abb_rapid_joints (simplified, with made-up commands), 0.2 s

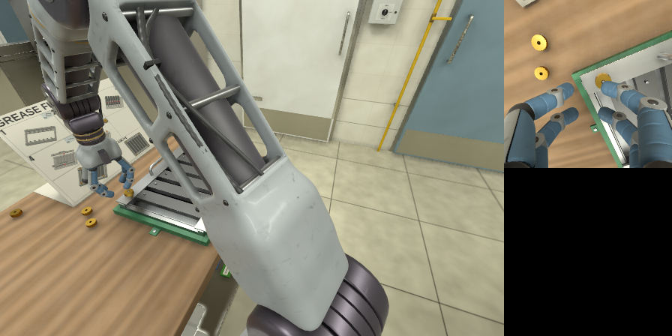R joints -3 34 95 0 51 93, 876 35 101, 0 1 -100, -1 -100 -1, 32, tips 17 -24 147, 18 24 146, -18 21 146, -18 -21 146. Torso joints 392. Base. Camera 277 126 535, 53 -58 -62, -74 -67 0
MoveAbsJ [-3.3,34.4,94.8,0.4,51.1,93.4], v10, fine, tool0;
g_MoveTo 32.5;
Set_thumb [17.5,-24.5,146.7];
Set_index [18.4,24.0,146.4];
Set_middle [-18.4,20.7,145.6];
Set_ring [-18.4,-20.8,145.8];
Set_torso [391.7];
Set_base [0.0,0.0,0.0];

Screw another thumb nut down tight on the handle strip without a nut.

MoveAbsJ [-4.8,35.3,93.8,0.7,50.8,73.2], v100, fine, tool0;
g_MoveTo 32.3;
Set_thumb [17.6,-24.2,147.0];
Set_index [18.4,24.0,146.0];
Set_middle [-18.4,23.8,146.8];
Set_ring [-18.4,-24.2,146.7];
Set_base [0.0,-0.1,0.0];
